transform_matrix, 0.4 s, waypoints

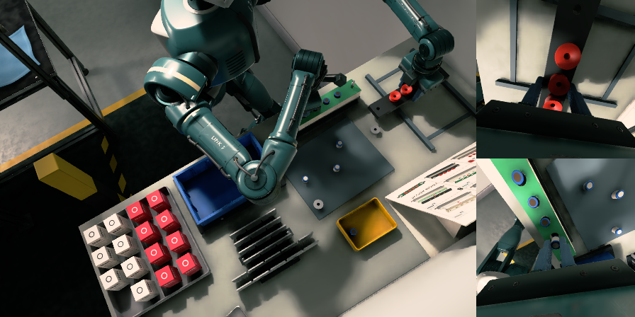R 327 -58 116, 0 -1 -100, 64 -77 1, 16. L 582 149 52, 0 0 -100, 82 -57 0, 48. Base. Camera 479 -546 1028, -26 28 -92, 89 43 -13
right matrix: 0.766 0.643 0.001 0.327 0.643 -0.766 -0.007 -0.058 -0.004 0.006 -1.000 0.116; gripper: 0.016
left matrix: 0.570 0.822 0.000 0.582 0.822 -0.570 0.004 0.149 0.004 -0.002 -1.000 0.052; gripper: 0.048
base: 0.000 0.000 0.000

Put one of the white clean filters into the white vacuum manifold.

right matrix: 0.766 0.643 -0.004 0.326 0.643 -0.766 0.000 -0.057 -0.003 -0.003 -1.000 0.112; gripper: 0.000
left matrix: 0.570 0.822 0.001 0.582 0.822 -0.570 0.004 0.150 0.004 -0.002 -1.000 0.054; gripper: 0.038
